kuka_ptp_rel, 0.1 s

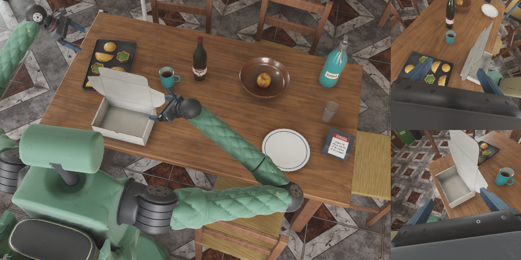R joints 45 55 -52 136 -106 54 -3, 583 -75 307, 25 75 -61, 95 -31 0, 110. L joints 43 52 -21 102 -82 88 -40, 782 357 394, 18 -69 -70, -96 -26 0, 106. Torso joints 742. Base. Camera -309 -484 1809, 48 13 -87, 27 -96 0

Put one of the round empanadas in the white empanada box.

R: PTP_REL {A1 0.00, A2 0.02, A3 0.01, A4 0.06, A5 -0.03, A6 0.00, A7 0.04}
L: PTP_REL {A1 -0.50, A2 -0.79, A3 -0.83, A4 -1.62, A5 -2.85, A6 -2.60, A7 1.02}
L: GRIP(98.4)
